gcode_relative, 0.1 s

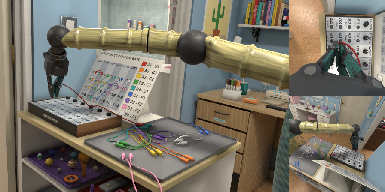R 1050 134 942, 34 -8 -94, -24 -97 -1, 6. Base. Camera -20 678 1217, 69 -68 -23, -69 -72 8

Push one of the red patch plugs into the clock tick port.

G91 G1 X15.6 Y-19.9 Z-2.6 A-0.3 B-1.9 C2.8 S0.0
